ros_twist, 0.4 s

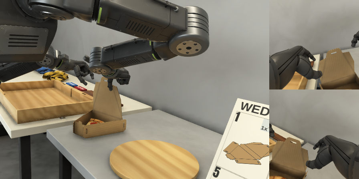R 443 -57 1001, 38 39 -84, 93 -13 36, 27, tips 13 12 105, 13 67 105, 6 37 63, -8 33 56, -18 33 50. L 437 94 999, 43 -41 -81, -91 -18 -38, 24, tips 13 -13 105, 13 -62 105, 5 -36 62, -8 -34 55, -18 -33 50. Base. Camera -243 -665 1190, 78 59 -21, 61 -79 7

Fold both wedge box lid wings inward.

right_twist: {linear: {x: 0.031, y: 0.032, z: -0.053}, angular: {x: 0.03, y: -0.02, z: -0.03}}
right_gripper: {position: 0.028}
right_thumb: {thumb_x: 0.000, thumb_y: 0.000, thumb_z: 0.000}
right_index: {index_x: 0.000, index_y: 0.000, index_z: 0.000}
right_middle: {middle_x: 0.000, middle_y: 0.000, middle_z: 0.000}
right_ring: {ring_x: 0.000, ring_y: 0.000, ring_z: 0.000}
right_little: {little_x: 0.000, little_y: 0.000, little_z: 0.000}
left_twist: {linear: {x: 0.032, y: -0.028, z: -0.050}, angular: {x: -0.02, y: 0.00, z: 0.02}}
left_gripper: {position: 0.028}
left_thumb: {thumb_x: 0.000, thumb_y: 0.005, thumb_z: 0.001}
left_index: {index_x: 0.000, index_y: -0.012, index_z: 0.001}
left_middle: {middle_x: 0.000, middle_y: -0.002, middle_z: 0.001}
left_ring: {ring_x: -0.003, ring_y: 0.000, ring_z: 0.001}
left_little: {little_x: 0.000, little_y: 0.000, little_z: 0.000}
cmd_vel: {linear: {x: 0.000, y: 0.000}, angular: {z: 0.000}}
